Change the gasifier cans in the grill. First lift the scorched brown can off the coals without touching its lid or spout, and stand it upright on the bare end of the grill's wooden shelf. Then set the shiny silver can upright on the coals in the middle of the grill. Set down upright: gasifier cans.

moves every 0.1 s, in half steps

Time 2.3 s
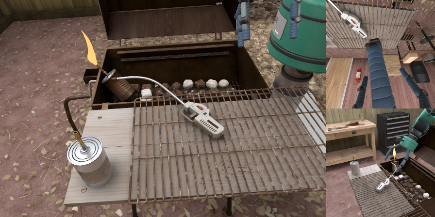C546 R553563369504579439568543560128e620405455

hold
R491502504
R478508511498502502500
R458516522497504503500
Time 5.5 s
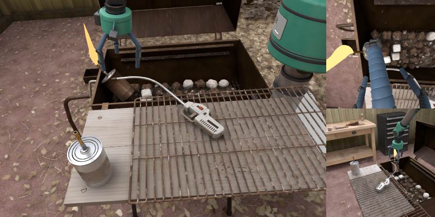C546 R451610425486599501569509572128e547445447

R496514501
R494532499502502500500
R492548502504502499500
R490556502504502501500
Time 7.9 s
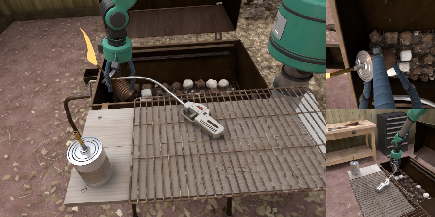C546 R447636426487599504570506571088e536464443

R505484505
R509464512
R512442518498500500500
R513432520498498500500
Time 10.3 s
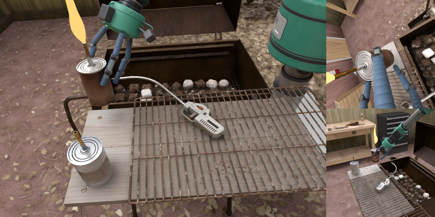C546 R450589373455574449463536586088e578455446

R500528428492474512500
R502536444494484510500
R500534465495492505500
R500528482
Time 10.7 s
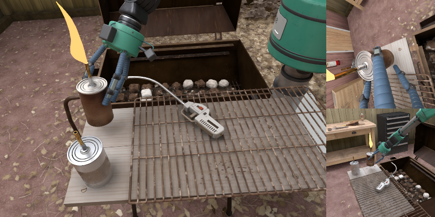C546 R450596362457570442451536580088e578468444

R501512494
hold
hold
hold
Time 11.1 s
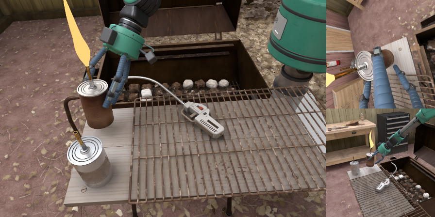C546 R450598362457569442451536580088e577470443

R498512502503498497500
R497524507509498496500
R496534511513498495500
R496534511513496495500
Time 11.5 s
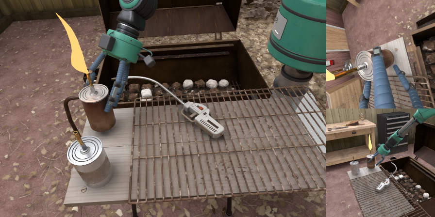C546 R450603364460575446451532581088e573469441

R496530509509498496500
R497526507505500497500
R501518504504500499500
R498514500
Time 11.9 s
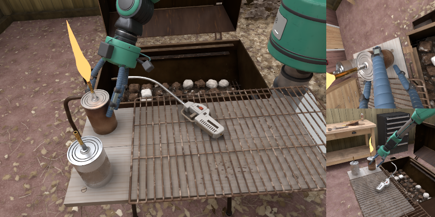C546 R449609365462578449451530582088e569470440

R500508500
hold
hold
R502504500500500500527
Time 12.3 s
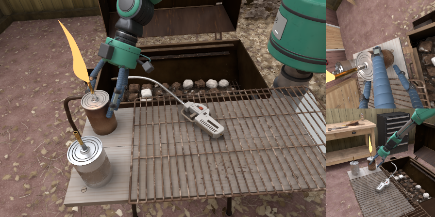C546 R449609365462577449451530582088e569471440

hold
hold
hold
hold
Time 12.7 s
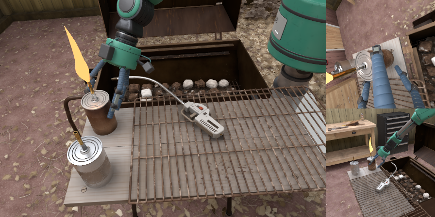C546 R449610365462577449451530582108e569471440

hold
hold
R500498500
R500496502
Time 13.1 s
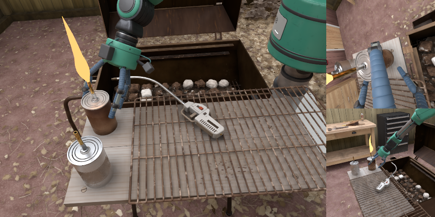C546 R449609365462577449451530582115e569471439

R507486511
R515474521
R526460533
R532450542
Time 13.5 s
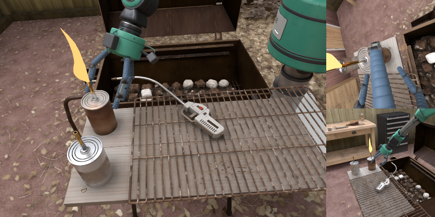C546 R453603370462577449451530582115e573466443

R536442549
R538440551
R539440549
R540440542
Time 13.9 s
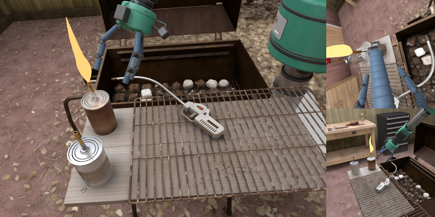C546 R462590381461577449451530582115e584455450

R538442514500498498500
R536448478498498500500
R525470437496498501500
R511492410494496501500
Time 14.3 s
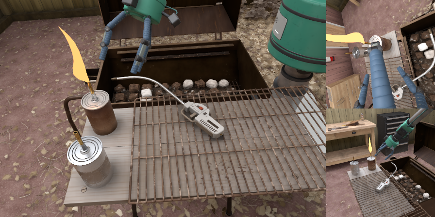C546 R468581373461575447450531581115e592448451

R501506395492496502500
R501508395492498502500
R496512400492498502500
R487520407494498501500
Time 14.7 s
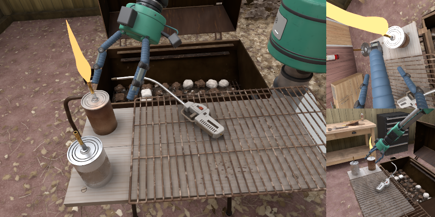C546 R467584351462572443448534578115e588454442

R483526426
R479528443497500503500
R480524464
R487516478
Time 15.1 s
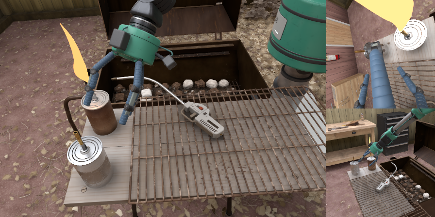C546 R463589339461571442447535578115e582461434

R492506490
hold
hold
hold
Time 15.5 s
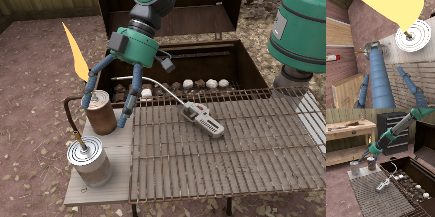C546 R463590339461571441447535578115e582463433

hold
hold
R500498500
hold
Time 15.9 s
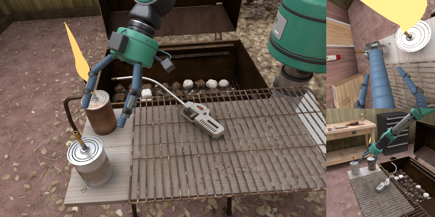C546 R463590339461571441447535577115e582463434

hold
R494510491
R485524479
R479538470
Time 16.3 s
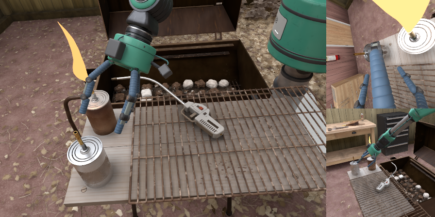C546 R460593335461571441447535578115e580465432

R476542464
R475542462498498500500
R477542462
R480542466
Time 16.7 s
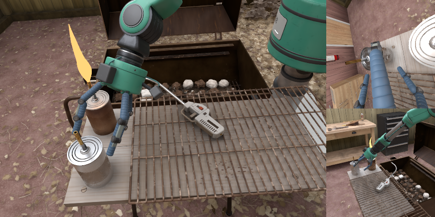C546 R455603327462571441447535577115e573474426

R480538467
R482530475
R488520482
R494508491
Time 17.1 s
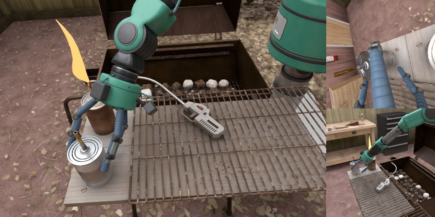C546 R452609322462571441447536577115e568482422

hold
hold
R500500502500502500460
R500500500500502500460
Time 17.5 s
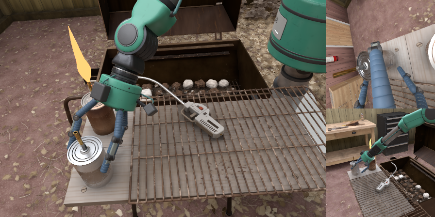C546 R452609322461571441447536577115e568482421

R500498500500500500460
hold
R500500500500500500469
hold
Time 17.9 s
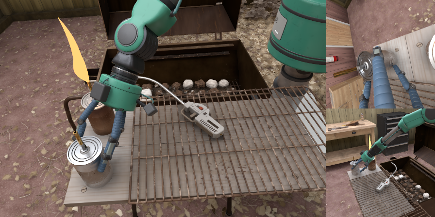C546 R452609322461571441447535577088e568482421

hold
hold
hold
hold
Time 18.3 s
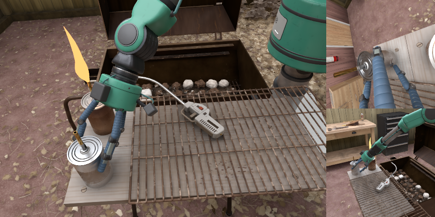C546 R452609322461571441447535577088e568482421

R502502500
hold
hold
hold
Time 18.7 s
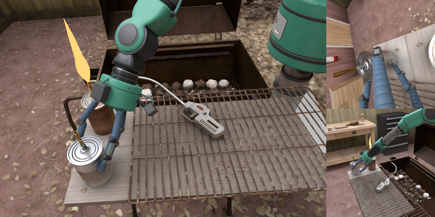C546 R452609322461571441447535577088e568482421

R502484500
R504462501
R513434501500496500500
R530420504
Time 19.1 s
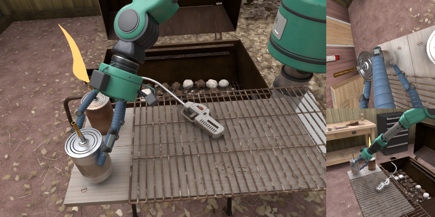C546 R454600323462570440446535576088e570476422

R548424522502494498500
R565438543500494498500
R568464565500494500500
R568484575
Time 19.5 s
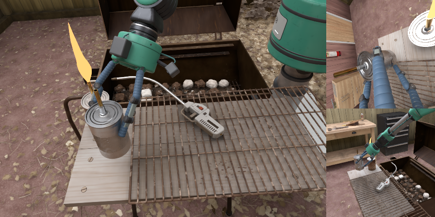C546 R466589331463570439444535575088e582463431

R565494582
R568498585502498498500
R569498587
R567500588500498498500
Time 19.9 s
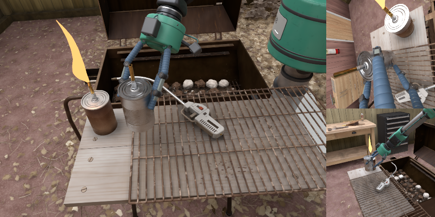C546 R482588351464570439443535574088e596459443

R569500587
R569500587
R567500588
R566500586
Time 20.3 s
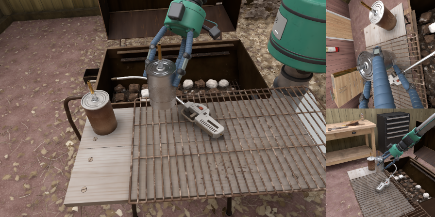C546 R497588370464570438443536574088e611455455

R566500586
R569498587
R569498587
R568500585502502498500
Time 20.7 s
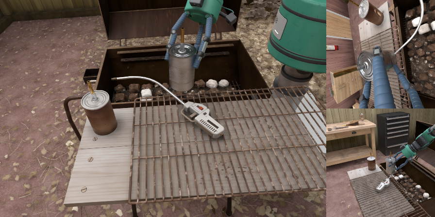C546 R512587389464570438443536574088e624448464

R566500586
R567500588502502500500
R566506586502504500500
R566516584502504498500
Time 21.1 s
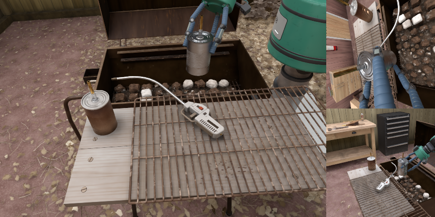C546 R526588408463570439445536575088e639444470

R561534579502504498500
R555554572502504498500
R546576557502504500500
R534590544
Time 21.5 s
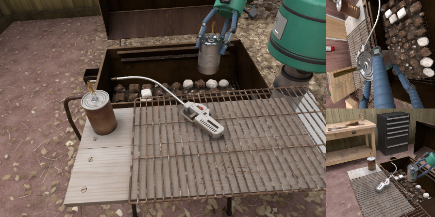C546 R538601422461571441447535577088e640443472

R521598528
R512598516
R506588507
R500574502
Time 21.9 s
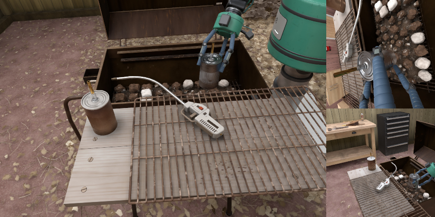C546 R540622425462571441447536577088e617449471

R500552500
R500536500
R500518502
hold
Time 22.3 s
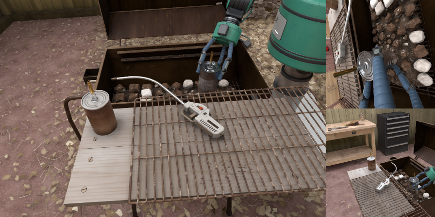C546 R540629425461571441447535577088e607454471

hold
hold
R500512500
R502526500498500500500
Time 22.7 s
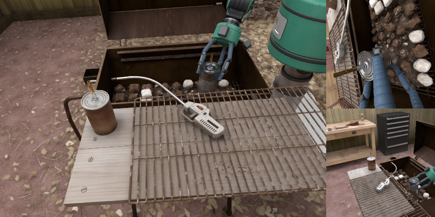C546 R540631425462571441447535577088e605455470

R500536500
R500536500
R502532500
R500524500
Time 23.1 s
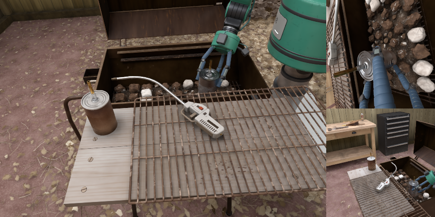C546 R540638425461571441447536577088e597461470

R500518500
R500514500
hold
hold
